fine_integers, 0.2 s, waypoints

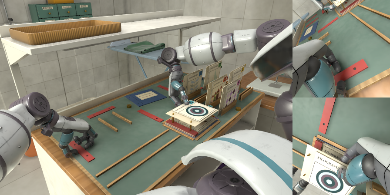R 679 -126 86, -97 -9 -23, 21 19 -96, 0, tips 27 67 147, 32 87 156, 5 84 154. L 647 370 8, 1 -1 -100, -35 94 -2, 14, tips 24 -34 133, 26 -82 135, 9 -54 93. Base. Camera -23 404 519, 82 -37 -43, -42 -91 -2
67948,-12574,8611,-11808,-15363,10391,0,2738,6731,14725,3196,8728,15643,539,8384,15426,64717,36970,831,-5559,30809,-268,1440,2404,-3360,13347,2563,-8248,13508,863,-5432,9258,0,0,0

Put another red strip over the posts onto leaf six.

67886,-12339,8370,-12254,-15325,10734,0,2489,7783,14192,3138,7463,15373,610,7563,15138,64715,37001,778,-5555,30805,-248,1464,2416,-3363,13348,2530,-8286,13525,864,-5434,9271,-11,5,1
